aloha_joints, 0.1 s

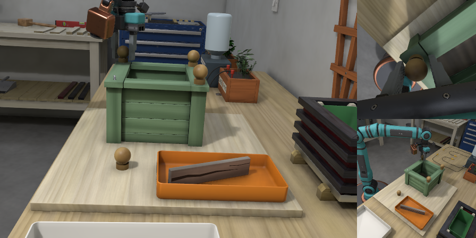R joints -35 -5 95 0 89 153, 508 316 200, 0 0 -100, 89 -46 0, 44. Camera 542 -795 396, 12 94 -33, 99 -10 6
[-0.616, -0.081, 1.663, -0.003, 1.559, 2.667, 0.40]

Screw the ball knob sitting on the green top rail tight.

[-0.618, -0.083, 1.663, -0.003, 1.560, 2.006, 0.40]
